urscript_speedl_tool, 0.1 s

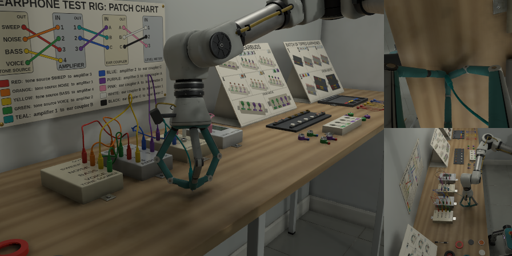R 0 327 712, 3 98 -19, -18 19 97, 4, tips 0 -11 166, 5 4 166, -6 3 165. Base. Camera 318, 0 25 97, 100 0 0

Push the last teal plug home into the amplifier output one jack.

speedl(in_tool([-0.006, 0.002, 0.019, 0.00, 0.00, 0.00]), a=5)
rq_move(255)
set_thumb([0.000, 0.000, 0.000])
set_index([0.000, 0.000, 0.000])
set_middle([0.000, 0.000, 0.000])
set_base([0.000, 0.000, 0.00])
